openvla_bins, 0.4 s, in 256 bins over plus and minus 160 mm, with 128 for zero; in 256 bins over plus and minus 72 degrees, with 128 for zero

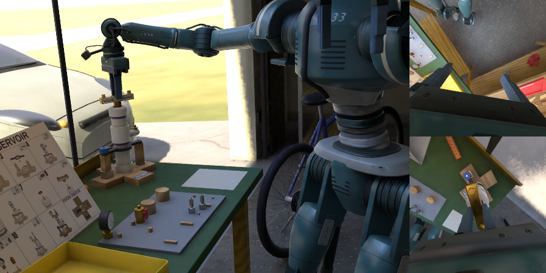R -280 -133 1677, 4 96 26, -51 -20 84, 21. L 241 -155 879, 6 96 27, 48 21 -85, 110. Base. Camera 579, -6 -96 -26

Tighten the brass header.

128 124 127 129 125 127 0 128 128 128 128 128 128 255 128 128 128
